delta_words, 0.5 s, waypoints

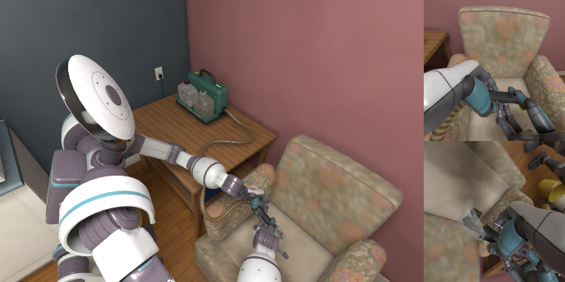R 289 1055 533, 55 29 79, -53 84 6, 31, tips 21 30 153, 29 83 154, 6 80 153. L 257 1021 570, 32 83 -45, -63 -17 -76, 25, tips 21 -32 153, 30 -79 154, 6 -76 154. Base. Camera 1797, 0 68 73, 100 0 0

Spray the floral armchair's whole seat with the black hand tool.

R left 37 up 2 away 41 tipaway 3 tipleft 3 close 15t499536488i500476492m500496499 L left 33 up 8 away 40 tipaway 4 tipleft 3 close 14t508465488i499524491m501510496 B500501500
